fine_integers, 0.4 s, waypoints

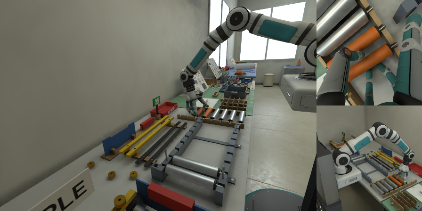R 580 -84 31, -34 9 -94, 94 -1 -34, 45, tips 0 -31 146, 111 -36 131, 18 24 146, -18 25 146, -109 -35 133. Base. Camera 294 873 421, 50 -81 -31, -86 -50 -8
57981,-8362,3108,-20222,-19654,2592,4519,0,-3096,14631,11061,-3555,13136,1814,2428,14626,-1786,2475,14627,-10918,-3531,13256,0,0,0

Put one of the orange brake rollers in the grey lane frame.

57867,-8347,2790,-20235,-19664,2578,4378,0,-2899,14630,11334,-3651,12856,1746,2375,14636,-1685,2331,14625,-11255,-3677,12865,-12,-14,-1
